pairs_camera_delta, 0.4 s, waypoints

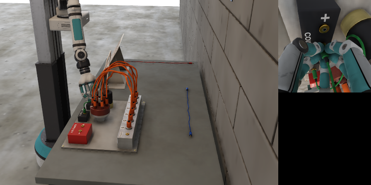R -263 35 1745, 26 96 3, 50 -11 -86, 12, tips 0 -15 145, 13 -4 145, 8 11 146, -8 11 147, -13 -4 145. Base. Camera 832, 0 -91 -42

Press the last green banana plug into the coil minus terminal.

position x=-7 y=-25 z=-1 rotation rx=-0.1 ry=+0.1 rz=-0.1 grip=+8 thumb thumb_x=+0 thumb_y=-5 thumb_z=+0 index index_x=+5 index_y=-2 index_z=+0 middle middle_x=+3 middle_y=+5 middle_z=-1 ring ring_x=-3 ring_y=+5 ring_z=-1 little little_x=-5 little_y=-2 little_z=+0 | base forward=+0 left=+0 turn_left=+0.0
